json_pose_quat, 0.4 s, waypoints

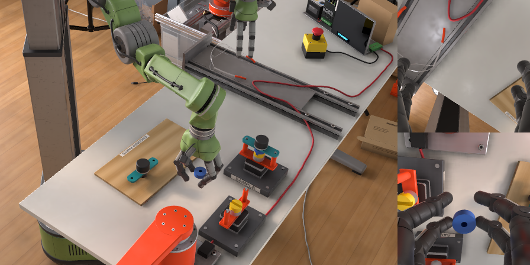R 300 -592 154, -1 1 -100, -84 55 1, 25, tips 18 -21 146, 18 20 146, -18 22 147, -18 -22 147. L 483 -89 227, 0 0 -100, 0 -100 0, 126, tips 18 74 147, 18 -74 147, -18 -74 147, -18 74 147. Base. Camera 135 -1581 1207, 12 73 -67, 99 -10 7
{"right": {"position": [0.300, -0.592, 0.154], "rotation": [0.002, 0.475, -0.880, -0.006], "gripper": 0.025, "thumb": [0.018, -0.021, 0.146], "index": [0.018, 0.020, 0.146], "middle": [-0.018, 0.022, 0.147], "ring": [-0.018, -0.022, 0.147]}, "left": {"position": [0.483, -0.089, 0.227], "rotation": [0.001, -1.000, 0.000, 0.000], "gripper": 0.126, "thumb": [0.018, 0.074, 0.147], "index": [0.018, -0.074, 0.147], "middle": [-0.018, -0.074, 0.147], "ring": [-0.018, 0.074, 0.147]}, "base": [0.000, 0.000, 0.000]}

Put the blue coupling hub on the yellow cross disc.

{"right": {"position": [0.376, -0.650, 0.147], "rotation": [-0.002, 0.421, -0.907, -0.001], "index": [0.018, 0.020, 0.147], "middle": [-0.018, 0.016, 0.145], "ring": [-0.018, -0.015, 0.145]}, "left": {"position": [0.482, -0.088, 0.227]}}
